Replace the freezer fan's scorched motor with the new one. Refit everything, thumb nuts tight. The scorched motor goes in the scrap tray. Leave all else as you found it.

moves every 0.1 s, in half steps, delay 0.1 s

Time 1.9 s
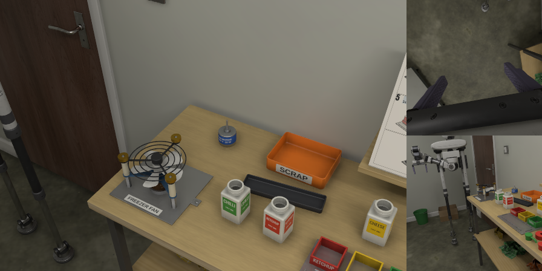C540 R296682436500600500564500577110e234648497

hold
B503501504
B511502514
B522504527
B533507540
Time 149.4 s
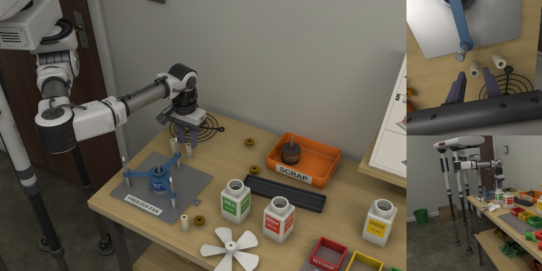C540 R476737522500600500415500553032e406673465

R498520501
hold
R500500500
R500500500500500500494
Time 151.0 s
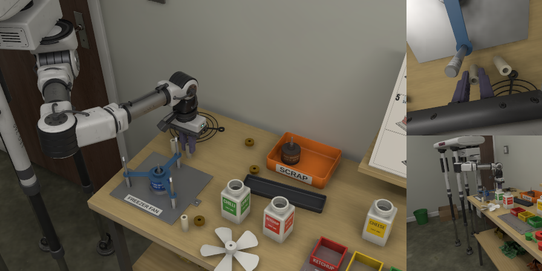C540 R476742522500600500415500553017e406676464

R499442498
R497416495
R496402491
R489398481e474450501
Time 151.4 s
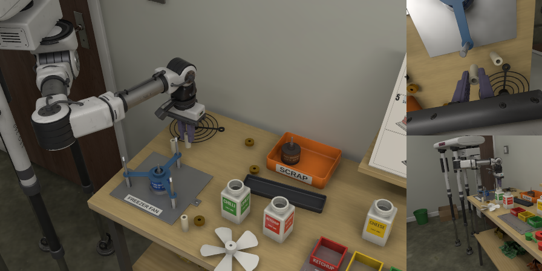C540 R476731522501600500415501553017e405670465

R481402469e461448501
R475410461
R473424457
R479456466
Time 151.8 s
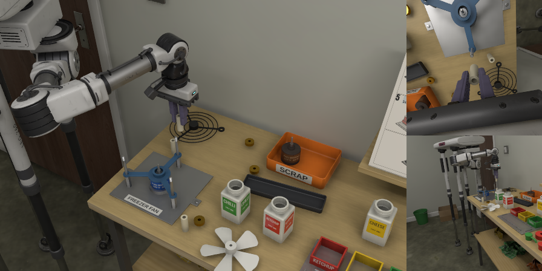C540 R471707515501600500415501553017e397660465

R488484479
R495498489
hold
R500500500
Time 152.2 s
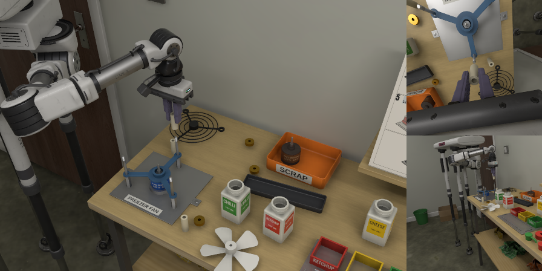C540 R469703510500600500415500553017e392659464

hold
R501502502
R500516500
R500532500
R500534500
R500530500e496508497
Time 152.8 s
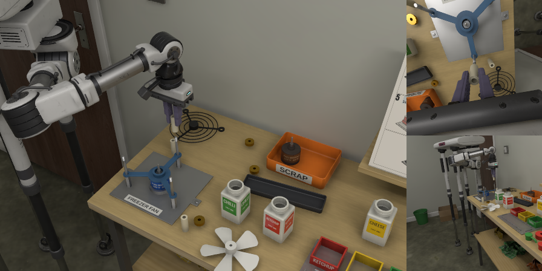C540 R469707510500600500415500553017e392661464

R500524500
R498518501
R500510500
R500504500
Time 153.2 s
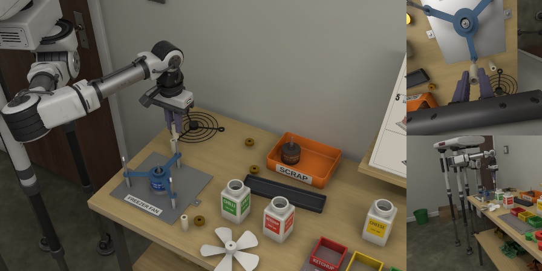C540 R468712511500600500415500553017e392663463

hold
hold
R500524500
R500548500
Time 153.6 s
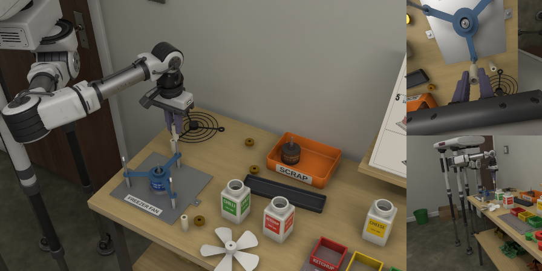C540 R469713510500600500415500553017e392663463

R500560500
R500560500e498524496
R500546500
R499530498500500500515
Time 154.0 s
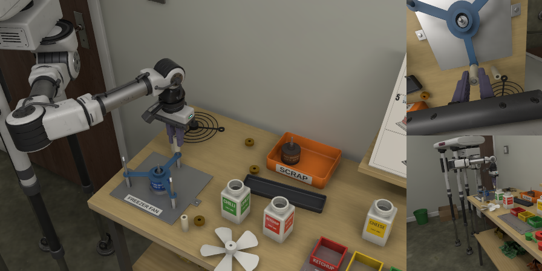C540 R469726510500600500415500553017e392669463

R500516500
hold
R500500500
hold
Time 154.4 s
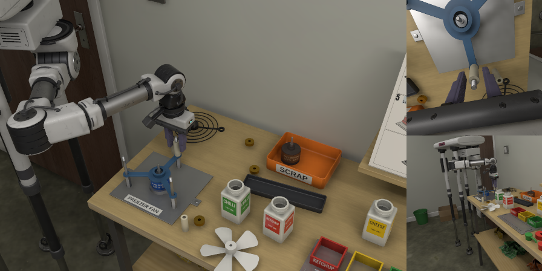C540 R469729510500600500415500553032e392671462

hold
R500476500
R500454500
R500442500
R501444502500496500500e500468504
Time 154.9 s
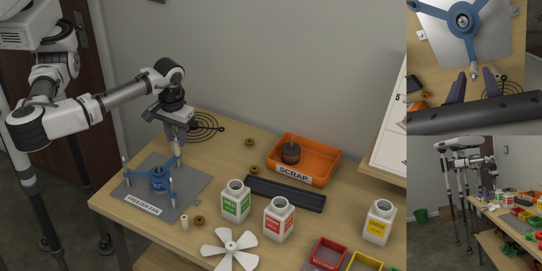C540 R468722510500600500415500553032e392669463

R497466512500482500500
R493492528500464500500
R488516545500440500500
R485532558500422500500e529526500
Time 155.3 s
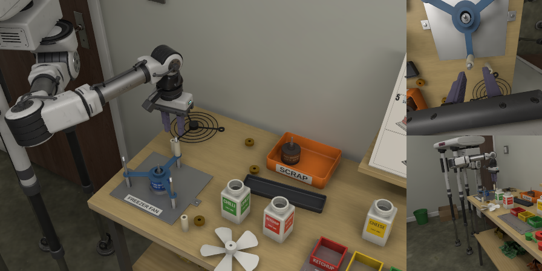C540 R467717514501600500406501535032e393666463

R484548561500420500500e531530501
R485558553500430500500e529534502
R491558533500456500500
R498546514500482500500
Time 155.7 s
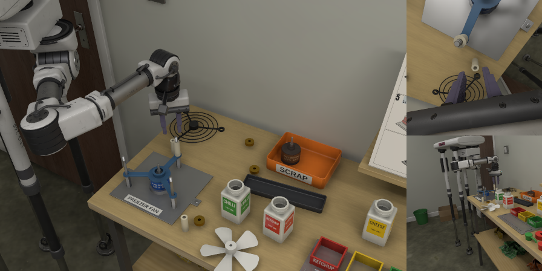C540 R464727526500600500402500481032e399672463

R500526504
hold
hold
hold
R497522499
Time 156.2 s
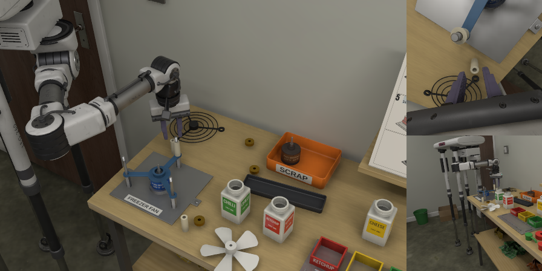C540 R464732527500600500403500477032e400676463

R497542499
R500546500
R502536499
R500520500
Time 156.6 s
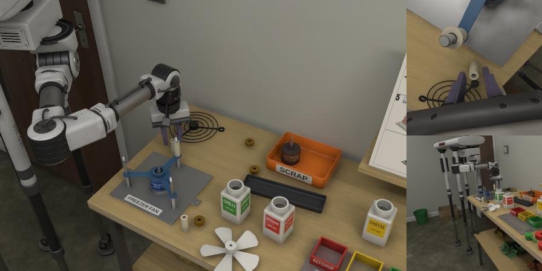C540 R464739527500600500403500477032e400680463

hold
hold
R500500500500500500494
hold
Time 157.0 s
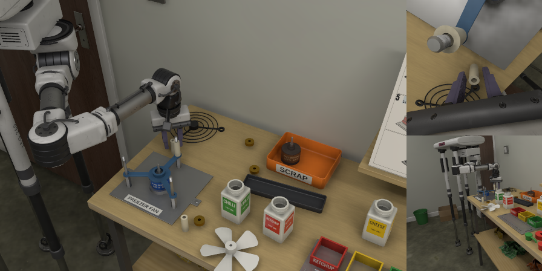C540 R464742527500600500403500477032e400682463

hold
R500500500500500500494
hold
R500500500500500500494
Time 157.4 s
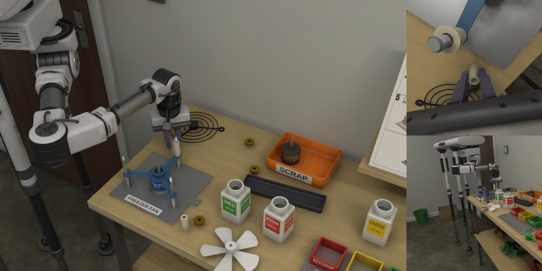C540 R464742527500600500403500477020e400682463

hold
R500498500500500500494
hold
R499500498
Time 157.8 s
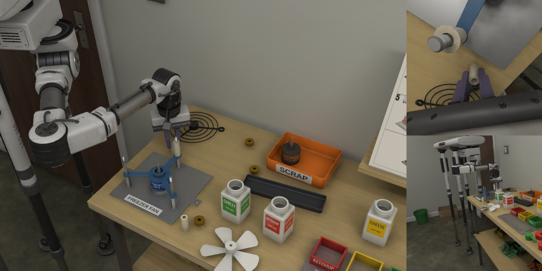C540 R464742527500600500403500477017e400682463

hold
hold
hold
R499476498500506500500
R494448492500516500500
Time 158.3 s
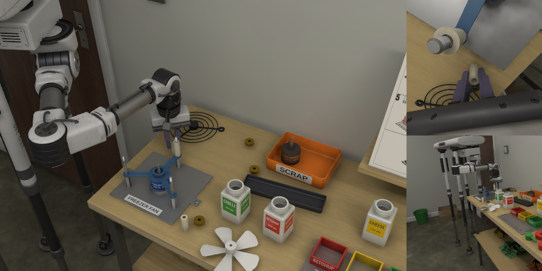C540 R464742527500600500403500477017e400682463

R479432475500526500500e460458495
R464426457500532500500
R452428445500536500500
R445434440500538500500
